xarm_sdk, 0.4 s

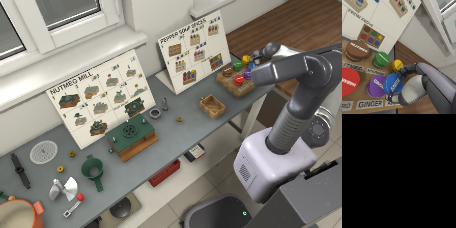R 574 -383 124, 0 0 -100, 93 -37 -1, 44, tips 12 12 105, 20 69 105, 4 68 105, -8 36 47. Base. Camera -162 418 1019, 55 -25 -79, -41 -91 0
arm.set_servo_cartesian([574.2, -383.2, 124.3, -179.7, -0.2, 68.0])
arm.set_gripper_position(462)
arm.move_thumb(12.4, 12.2, 104.5)
arm.move_index(19.9, 68.7, 105.2)
arm.move_middle(4.2, 68.4, 105.0)
arm.move_ring(-8.5, 35.6, 46.9)
base.move(0.0, 0.0, 0.0)

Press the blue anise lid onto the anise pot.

arm.set_servo_cartesian([589.9, -437.1, 105.3, -179.7, 0.4, 65.0])
arm.set_gripper_position(307)
arm.move_thumb(16.7, 50.8, 90.4)
arm.move_index(18.0, 46.8, 100.4)
arm.move_middle(4.3, 48.7, 99.1)
arm.move_ring(-8.4, 35.1, 47.2)
